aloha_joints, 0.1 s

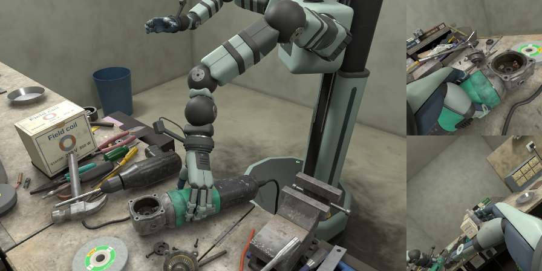R joints 110 42 47 94 -38 -11 13, 577 -39 251, -16 99 7, 99 15 7, 81, tips 13 -10 103, 18 89 104, 3 90 105, -11 90 102. L joints 124 43 7 68 52 1 51, 513 639 36, 39 15 -91, 34 -94 -1, 56, tips 12 -9 104, 17 -79 106, 3 -77 105, -11 -77 102. Torso joints 572. Camera 492 1120 505, -4 -85 -53, -100 6 -1
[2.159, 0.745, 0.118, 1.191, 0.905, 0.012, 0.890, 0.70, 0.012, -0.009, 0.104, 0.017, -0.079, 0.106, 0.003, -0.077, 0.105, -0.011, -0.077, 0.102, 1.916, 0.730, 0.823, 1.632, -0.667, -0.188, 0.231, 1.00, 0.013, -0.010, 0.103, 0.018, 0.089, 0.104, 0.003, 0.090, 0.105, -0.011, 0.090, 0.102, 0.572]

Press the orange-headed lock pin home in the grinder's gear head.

[2.161, 0.746, 0.118, 1.190, 0.907, 0.011, 0.890, 0.51, 0.015, -0.040, 0.097, 0.017, -0.063, 0.107, 0.004, -0.064, 0.104, -0.011, -0.071, 0.102, 1.916, 0.730, 0.823, 1.632, -0.667, -0.188, 0.231, 1.00, 0.013, -0.010, 0.103, 0.018, 0.089, 0.104, 0.003, 0.090, 0.105, -0.011, 0.090, 0.102, 0.572]
